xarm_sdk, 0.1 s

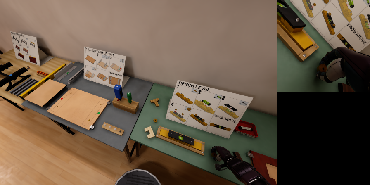R 322 -414 843, 0 0 -100, 100 -9 0, 19, tips 13 24 104, 20 55 105, 5 57 105, -8 33 50, -18 33 45. Base. Camera 126 6 1586, 64 9 -77, 13 -99 0
arm.set_servo_cartesian([322.1, -414.5, 843.2, -179.9, 0.0, 84.9])
arm.set_gripper_position(197)
arm.move_thumb(13.3, 24.3, 104.2)
arm.move_index(19.6, 54.6, 104.8)
arm.move_middle(5.1, 56.8, 104.7)
arm.move_ring(-8.2, 33.4, 50.0)
arm.move_little(-17.7, 33.0, 45.4)
base.move(0.0, 0.0, 0.0)

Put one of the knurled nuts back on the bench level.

arm.set_servo_cartesian([324.0, -410.8, 862.4, -180.0, -0.1, 95.4])
arm.set_gripper_position(40)
arm.move_thumb(14.3, 44.1, 97.7)
arm.move_index(18.8, 44.9, 102.0)
arm.move_middle(4.8, 45.8, 100.8)
arm.move_ring(-8.2, 34.0, 48.9)
arm.move_little(-17.7, 34.0, 43.7)
base.move(0.0, -0.2, 0.0)
